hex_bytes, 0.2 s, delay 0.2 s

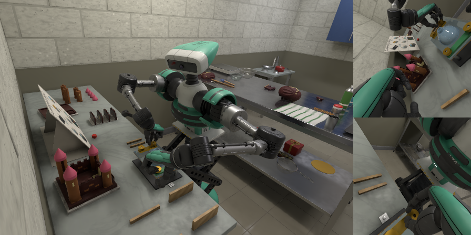R -87 566 842, -3 100 1, 43 0 90, 12, tips 17 36 122, 23 55 123, 7 70 127, -10 40 63, -21 39 56. L -47 470 490, -40 91 -13, 62 16 -77, 16, tips 17 -26 107, 17 -69 108, 6 -44 74, -10 -40 66, -21 -39 60. Base. Camera 658, 3 45 89, 100 -7 0

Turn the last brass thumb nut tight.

7FF8098097F37F0D03FFF7F97F28018008008008008008008017FF7EB7F87FD7EC800800800800800800D69800800800800800800800800800800800800800800800800800800
